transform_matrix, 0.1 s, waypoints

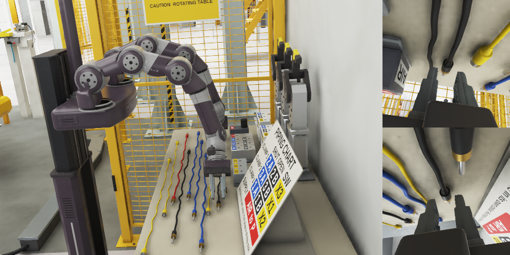R 480 -325 34, -1 -67 -74, 100 0 -2, 25. L 481 320 35, -1 67 -75, -100 0 1, 25. Base. Camera 521 -1586 702, -8 95 -31, 99 6 -8
right matrix: -0.014 1.000 -0.014 0.480 0.741 0.001 -0.672 -0.325 -0.672 -0.020 -0.741 0.034; gripper: 0.025
left matrix: -0.004 -1.000 -0.012 0.481 -0.746 -0.005 0.665 0.320 -0.665 0.012 -0.746 0.035; gripper: 0.025
base: 0.000 0.000 0.000

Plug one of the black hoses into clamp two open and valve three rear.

right matrix: -0.013 1.000 -0.007 0.480 0.741 0.005 -0.671 -0.331 -0.671 -0.014 -0.741 0.018
left matrix: -0.004 -1.000 -0.007 0.481 -0.746 -0.002 0.665 0.325 -0.665 0.008 -0.746 0.021
